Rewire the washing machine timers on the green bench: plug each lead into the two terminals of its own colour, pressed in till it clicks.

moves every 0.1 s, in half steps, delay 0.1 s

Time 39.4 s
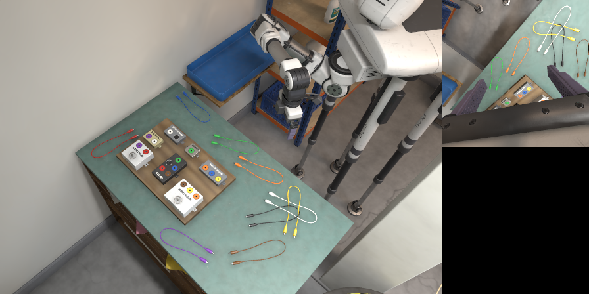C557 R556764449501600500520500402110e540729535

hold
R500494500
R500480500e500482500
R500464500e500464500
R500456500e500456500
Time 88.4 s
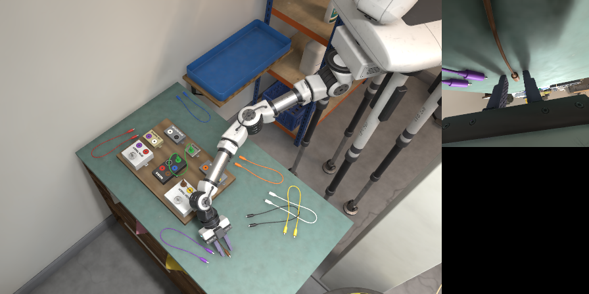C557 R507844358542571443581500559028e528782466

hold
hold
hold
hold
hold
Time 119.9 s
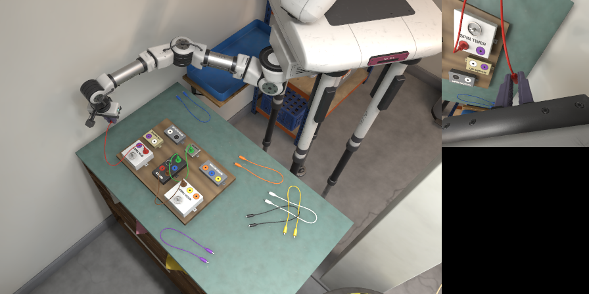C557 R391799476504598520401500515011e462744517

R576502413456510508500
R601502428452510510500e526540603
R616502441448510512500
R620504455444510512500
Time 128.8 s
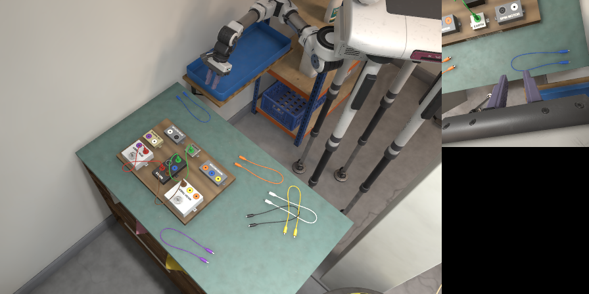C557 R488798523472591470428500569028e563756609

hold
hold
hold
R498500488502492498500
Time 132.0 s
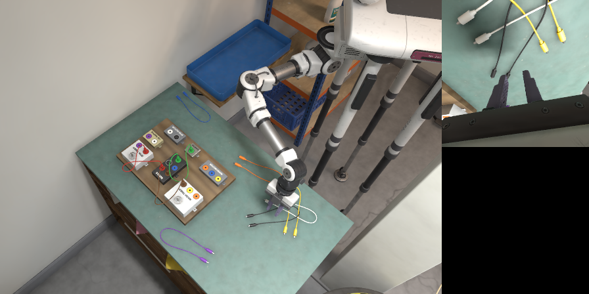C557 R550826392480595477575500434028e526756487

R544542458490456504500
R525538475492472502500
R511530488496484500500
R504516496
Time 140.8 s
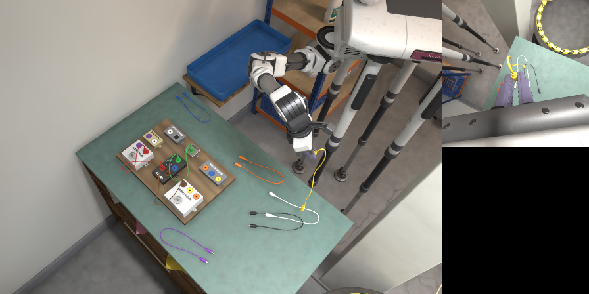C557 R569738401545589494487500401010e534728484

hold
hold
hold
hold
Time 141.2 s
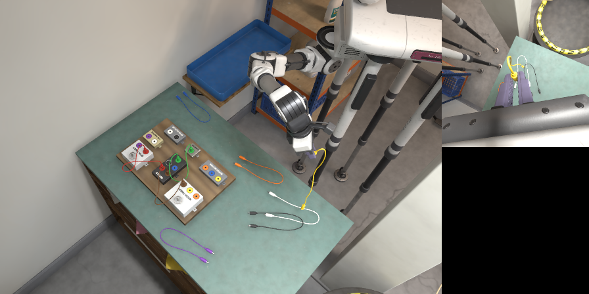C557 R569738401545589494487500401010e534728484

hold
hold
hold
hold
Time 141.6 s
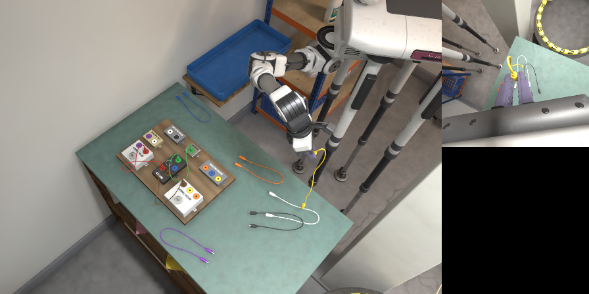C557 R569738401545589494487500401010e534728484

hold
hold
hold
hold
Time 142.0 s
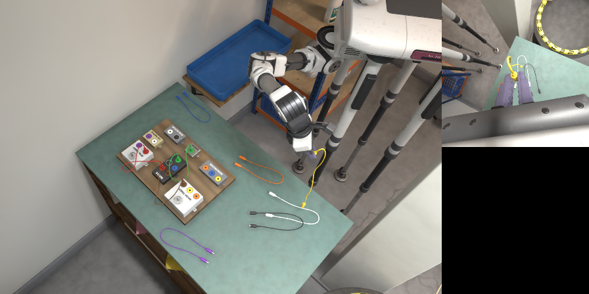C557 R569738401545589494487500401010e534728484

R494502496500506500500
R488506491500514500500
R477508483500524498500
R469512473498532498500
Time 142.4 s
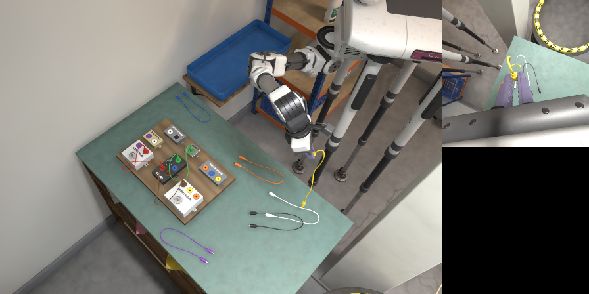C557 R568738401545589492482500402010e534728485

R459516468498540498500
R452516462498546498500
R444516456498548496500
R438518451498550498500
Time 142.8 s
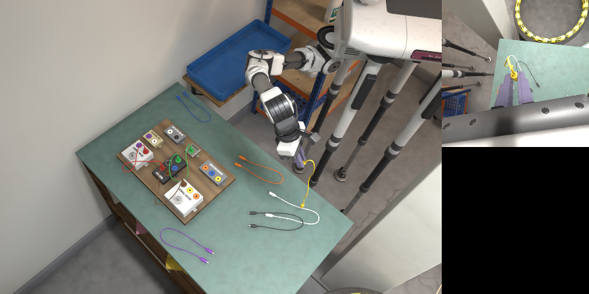C557 R561741395543588481459500409010e532729488

R428518443498550498500
R421516435498550498500
R419516433498548498500
R423518437496548500500
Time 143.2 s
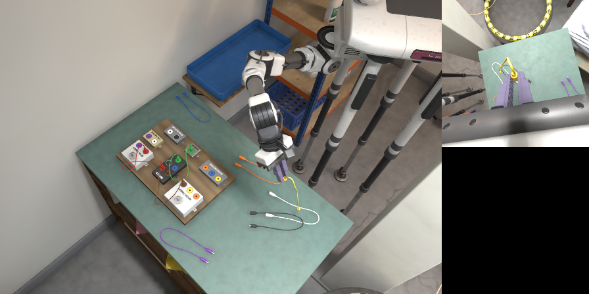C557 R544745382533587464425501434010e532729486

R434518445496550500500
R442518452496550500500
R450518456496548500500
R454524460496546500500
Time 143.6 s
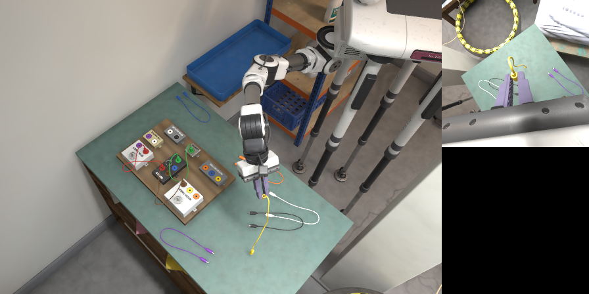C557 R529749370518586453406500465010e536729481

R463542468496542500500
R473562477494536498500
R480578497492526498500
R483586519490520500500
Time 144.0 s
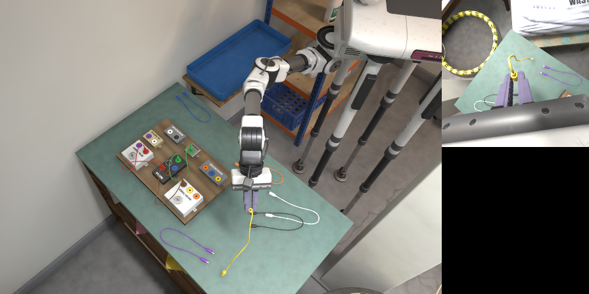C557 R521758363502585447400500496010e535732480

R480584547490516500500
R477574571492512500500
R470558591492510500500
R464548608492510500500
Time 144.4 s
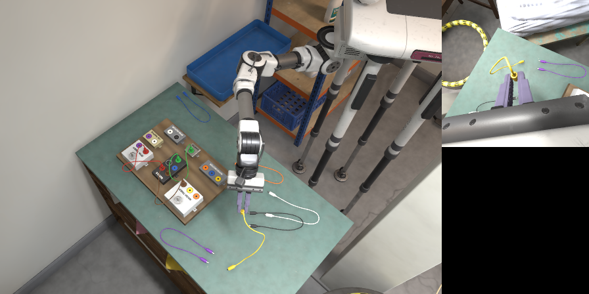C557 R516776372494581441400500509010e525737496

R463544614492510500500
R465542614494510500500
R465544614494510500500
R463544614494510502500
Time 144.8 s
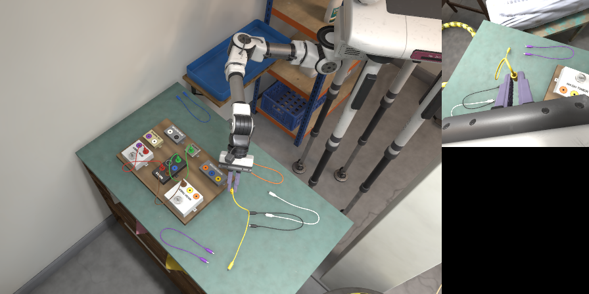C557 R509785393490577437401500516010e518740523

R461544612494510502500
R462546608492510500500
R470558593494510500500
R475570575496508502500e515534571
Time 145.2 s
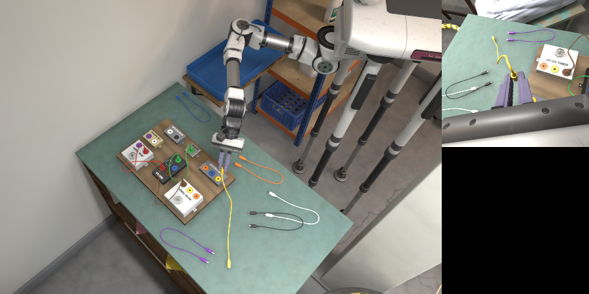C557 R500796420483573433403500525010e518745549

R482586549e510542546
R489596528498502500500e503556520
R495592512e498558508
R498578504
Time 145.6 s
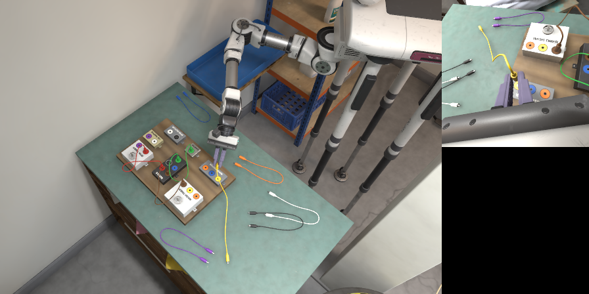C557 R496814432480571432404500529010e521755560

R500556500
R500530498
R500512500
hold
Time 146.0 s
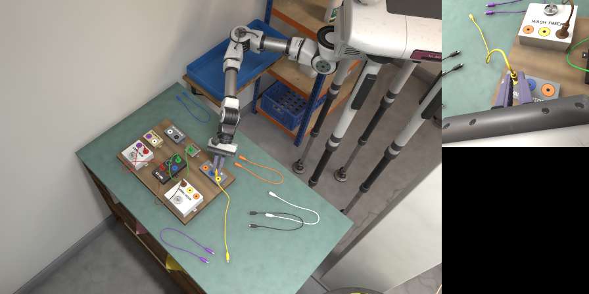C557 R496826433480571432404500529010e520764559

hold
hold
hold
hold
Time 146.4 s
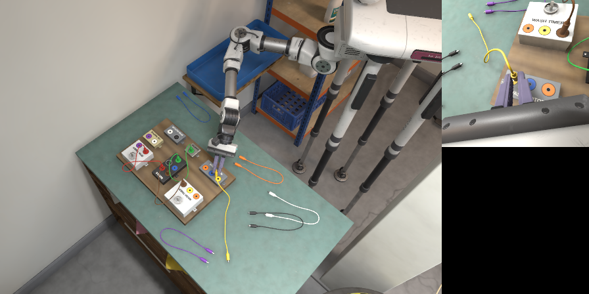C557 R496827433480571432404500529010e520764560

hold
R502500498
R504502494
R508502492
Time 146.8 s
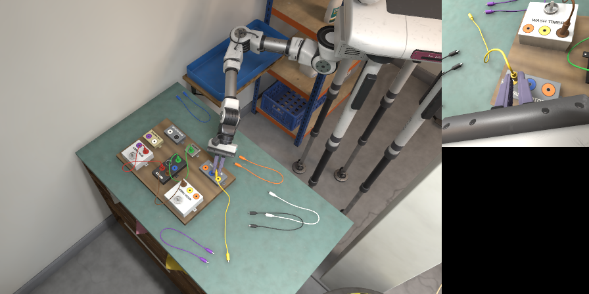C557 R496827433480571432404500529010e520764559

R508502492
R508502494
R506506496
R502510498
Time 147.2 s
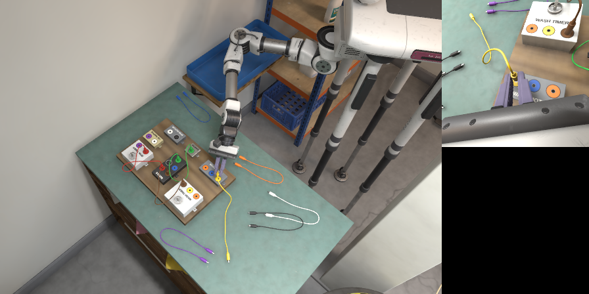C557 R497827431480571432404500529010e520765558

R500512500
R500512500
R500512500
R500512500
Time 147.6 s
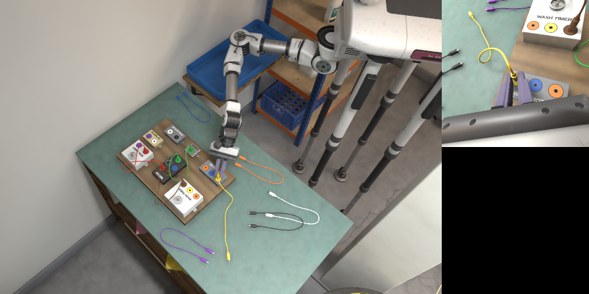C557 R498829431480571432404500529010e520767558

R500516500
R500520500
R500522500e500506498
R500526500e498502492
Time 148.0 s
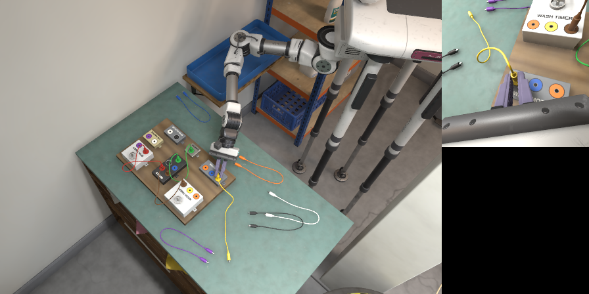C557 R498830431479570432404500529010e520769558

R500528500
R500532502
R500530500
R500534500
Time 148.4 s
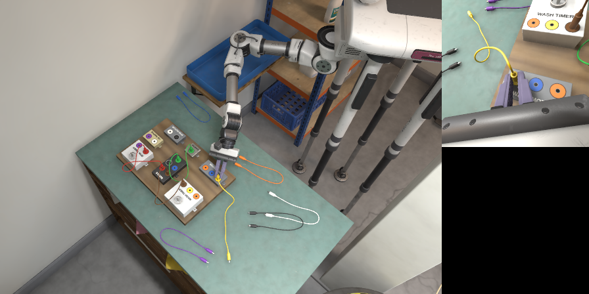C557 R498832431479569431404500529010e520769558

R498502498502500498500
R498500500504500498500
hold
hold
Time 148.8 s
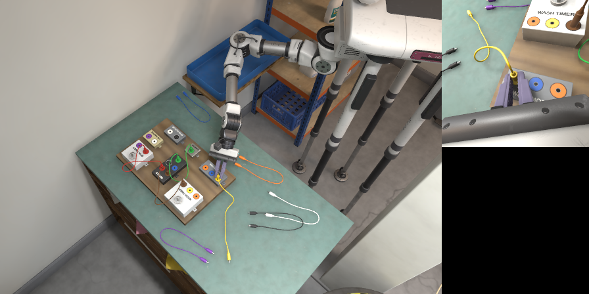C557 R498832431480570431404500528010e520769558

hold
hold
R500498500500500500511
hold
R500498500502500500500
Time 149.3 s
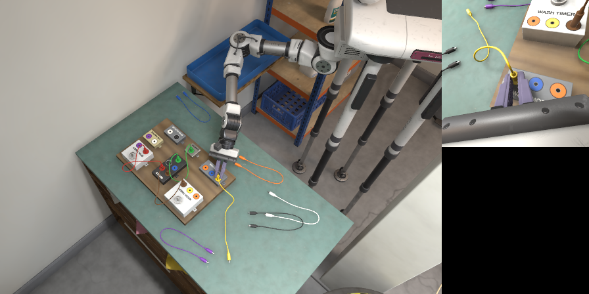C557 R498832431480570432404500529010e520769558

hold
R500500502
R502494508
R505484516
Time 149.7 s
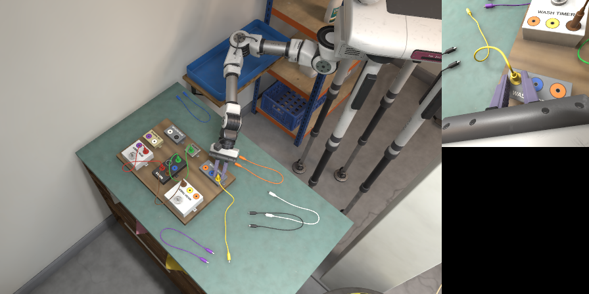C557 R498832431480571432404500529021e520768558

R507464522506500498500
R509442526514500495500
R507418526526500493500
R507402522536500489507
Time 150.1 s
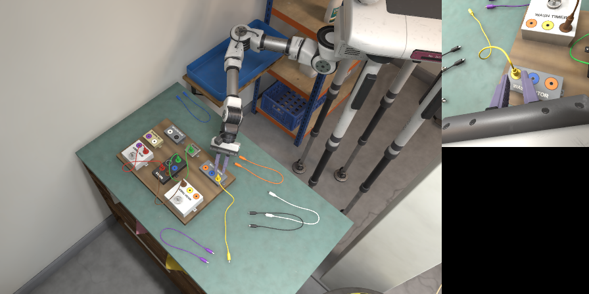C557 R499824435481574436404500529021e521760560

R505398514542500488500
R504406506540500488500
R504428500530500491500
R502452500520500493500
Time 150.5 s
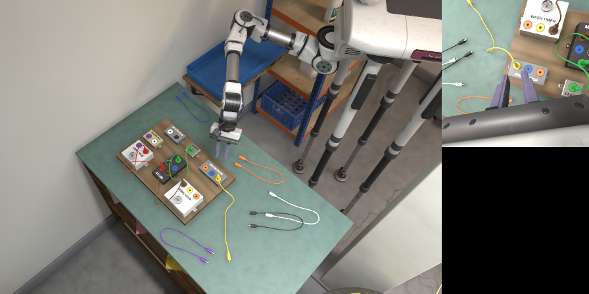C557 R500803439487590459404500529022e521737551

R500478500
hold
R498500500
hold
R500500500
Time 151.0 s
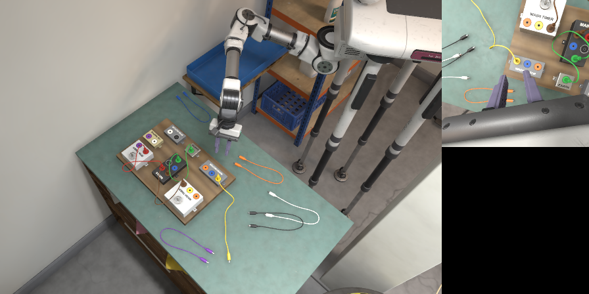C557 R500797439490594466404500529028e521732547

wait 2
B500500501
B500500510
B500501527
B499501544
B499501554
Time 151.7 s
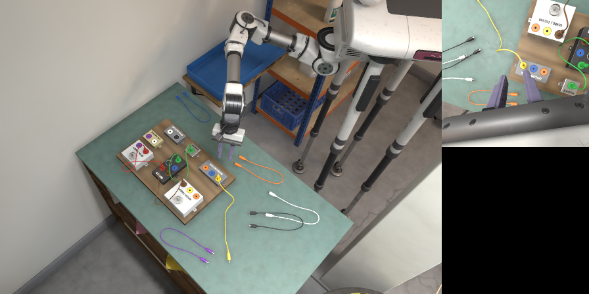C557 R505797430492594466403500524028e520732542

B499501555
B499501548
B500500534
B500500516
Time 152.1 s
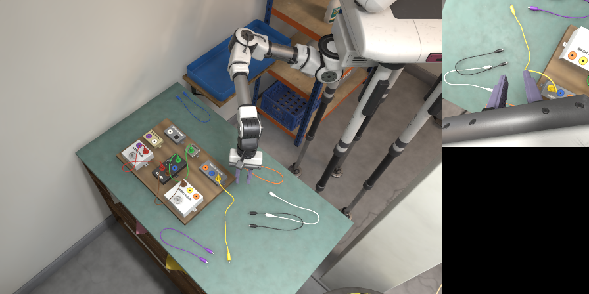C557 R521797406497594465400500509028e519732518

hold
hold
hold
hold
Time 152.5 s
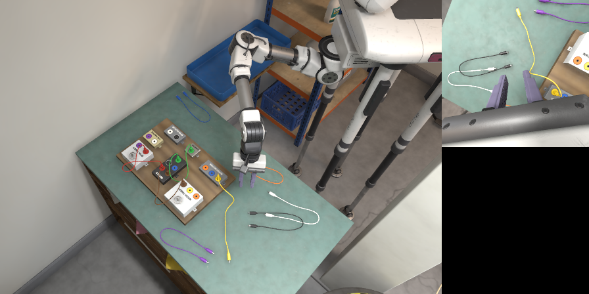C557 R523797404497594465400500507028e519732514

R506504496502508500500
R514508491504520500500
R523512483508534498500e506488456
R531518475512546496500e505502438
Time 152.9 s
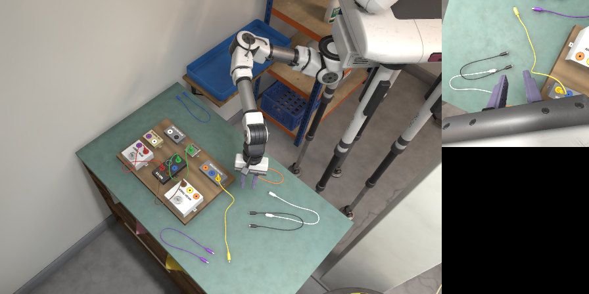C557 R525798402494594468402500518028e520731512

R539524464514558493500e511504417
R540528458516568493500e520500403
R536530456516572491500
R530532455515572487500
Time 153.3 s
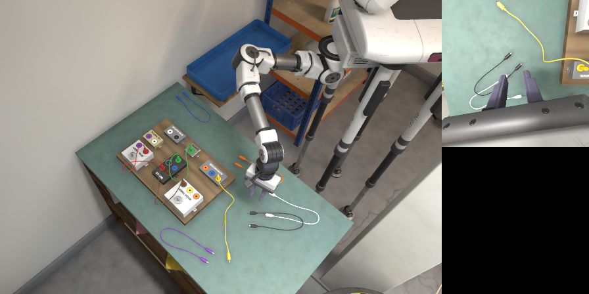C557 R533803394488598483419500559028e522731495

R522534451511572486500
R514534447509572486500
R506534448507572484500
R496534446505570482500
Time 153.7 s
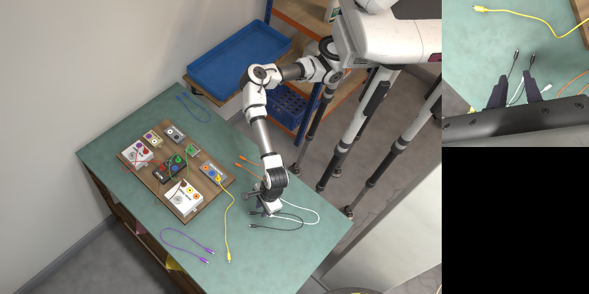C557 R537810385492600496456500590028e528735476

R486532447503570482500
R478532449501572482500
R472530449497572482500
R464530449493570482500
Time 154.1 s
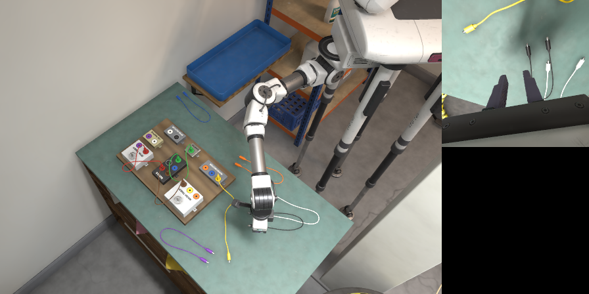C557 R534817374505600500508499600028e534745463

R458528452491570482500
R454526454491572484500
R450524456489572486500
R448524458486570489500
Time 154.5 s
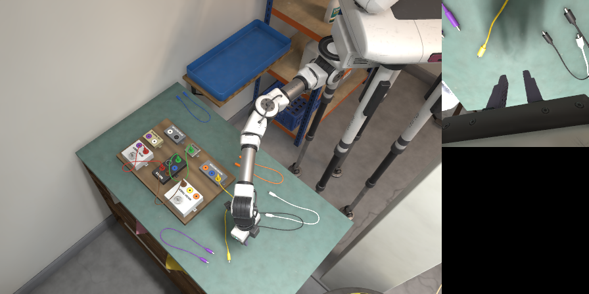C557 R524824362516598488564499577028e537754457

R446526460484570491500
R446530464484568491500
R455536472486562493500
R465540479488552497500
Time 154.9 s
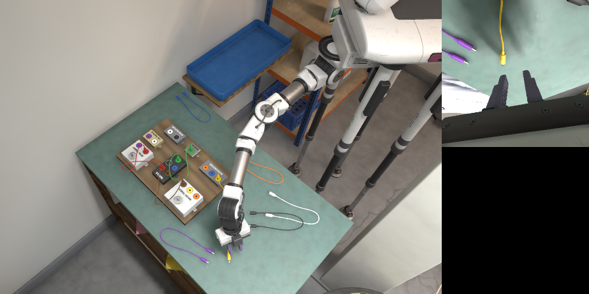C557 R514829355513595471592500540028e538760456

R480536489490536498500e490506508
R492528494494522500500e492506508
R496514498e498500504
R500506500
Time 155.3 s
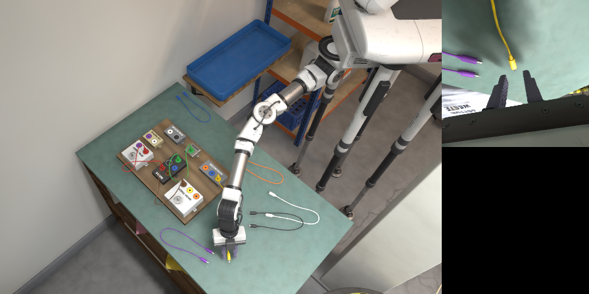C557 R509837352504592462599500511028e537763457

R498498500498500500500
R502502500
R500500500500500500500
R500500500500500500500
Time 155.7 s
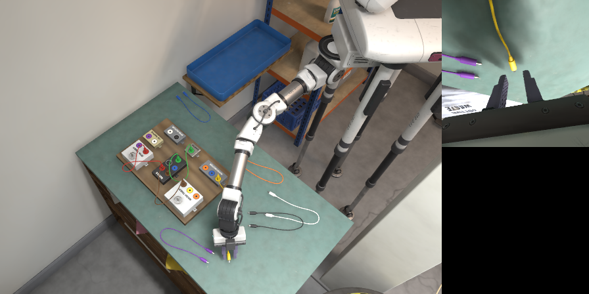C557 R509837352504592461599500511028e536763458

R498502500492500500500
R498506502486500499500
R498506504482500497500
R500506504480502497500
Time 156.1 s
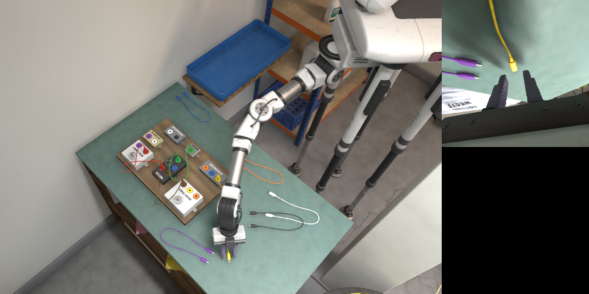C557 R509838352505589455599500511028e534763461

R500506504480502497500
R500506504482500499500
R498506504482500499500
R498506502482502497500
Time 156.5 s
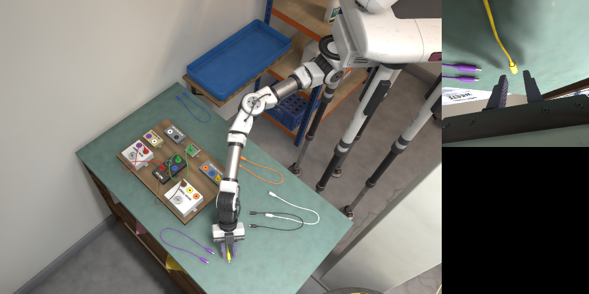C557 R509840353506582442599500510028e528765469

R500506502482502497500
R500506504482500499500
R500506504484500499500
R500508502490500498500
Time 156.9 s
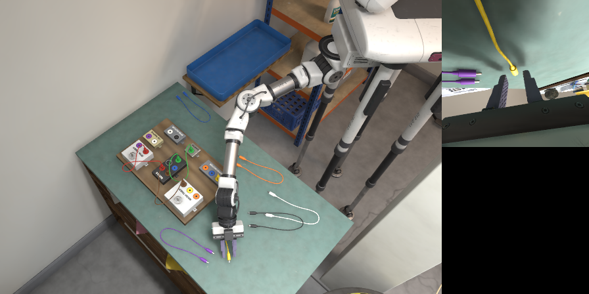C557 R509841353506573432600500509028e525769476

R498510500
R500510500
R502512500
R500512500
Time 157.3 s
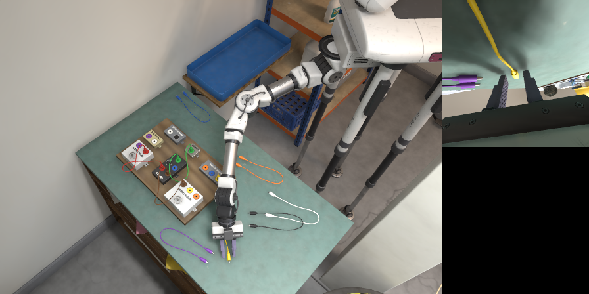C557 R509843354507571430600500509028e524772478

R500512500
R500500500
hold
hold
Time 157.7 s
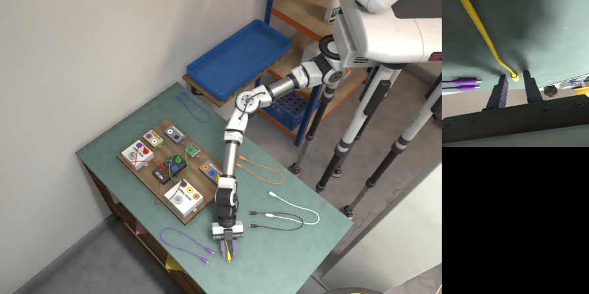C557 R509844354507571430600500509028e525773478

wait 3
R500502498
R500502498500500500472
R500502498
hold
hold
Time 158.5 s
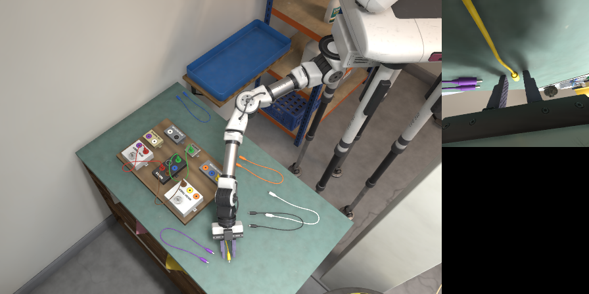C557 R509844354507571430600500509028e525773478

hold
R502502500500500500500
R502500500
R500488500
